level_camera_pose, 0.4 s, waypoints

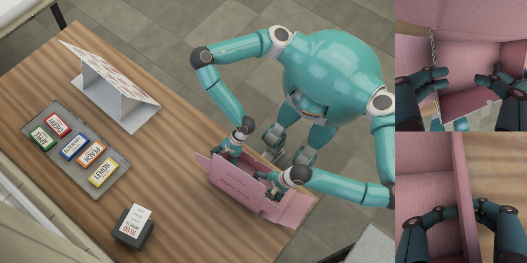R 79 1468 585, -40 84 -35, -75 -8 66, 8, tips 0 -13 126, 12 11 130, -12 12 130. L 235 1400 462, -42 90 10, -70 -39 60, 42, tips 0 31 129, 12 -28 130, -12 -29 130. Base. Camera 1479, -1 89 45, 100 1 0
R520867396460584465425492566008t500500500i500500500m500500500 L559850366458590510430461560042t500500500i500500500m500500500 B500500500

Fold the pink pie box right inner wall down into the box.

R519865396460583462424494565045t500482504i500519501m500518500 L559853366458590511430460560045t500500501i500495503m500499501
